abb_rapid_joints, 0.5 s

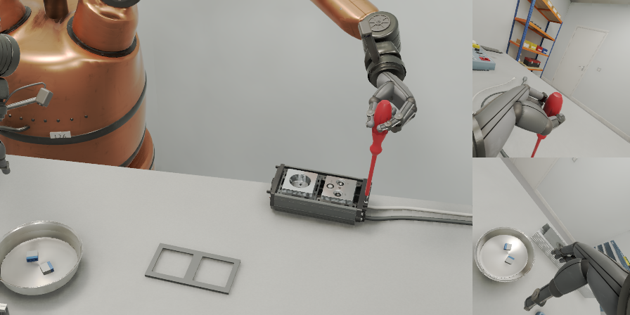R joints -34 57 -3 73 -55 39 66, 595 113 142, 0 0 -100, 100 0 0, 81, tips 13 -10 103, 18 89 104, 3 90 105, -11 90 102. L joints 103 65 87 64 -11 30 4, 425 711 214, 84 -46 -29, -48 -88 -1, 3, tips 17 -28 103, 17 -46 104, 5 -40 53, -9 -36 47. Torso joints 19. Camera 1452 640 987, -76 -12 -64, -16 99 0
T_ROB_R: MoveAbsJ [-33.6,56.7,-3.1,73.0,-55.0,39.1,66.5], vmax, fine, tool0;
T_ROB_R: g_MoveTo 80.6;
T_ROB_R: Set_thumb [12.5,-10.3,103.3];
T_ROB_R: Set_index [17.8,89.0,104.3];
T_ROB_R: Set_middle [3.3,89.6,105.3];
T_ROB_R: Set_ring [-10.6,89.9,102.2];
T_ROB_L: MoveAbsJ [102.6,65.0,87.0,64.0,-11.0,29.7,4.0], vmax, fine, tool0;
T_ROB_L: g_MoveTo 2.8;
T_ROB_L: Set_thumb [17.1,-27.9,103.1];
T_ROB_L: Set_index [17.4,-46.4,103.5];
T_ROB_L: Set_middle [5.4,-40.2,53.3];
T_ROB_L: Set_ring [-8.8,-35.8,47.3];
Set_torso [18.5];

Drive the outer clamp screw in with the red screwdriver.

T_ROB_R: MoveAbsJ [-33.6,56.8,-3.0,72.9,-55.0,39.1,66.4], vmax, fine, tool0;
T_ROB_L: MoveAbsJ [108.1,51.6,77.0,88.4,-4.4,-10.0,17.0], vmax, fine, tool0;
T_ROB_L: g_MoveTo 11.0;
T_ROB_L: Set_thumb [16.0,-22.4,103.2];
T_ROB_L: Set_index [14.1,-52.0,103.6];
T_ROB_L: Set_middle [5.4,-40.2,54.2];
T_ROB_L: Set_ring [-8.8,-35.8,48.3];
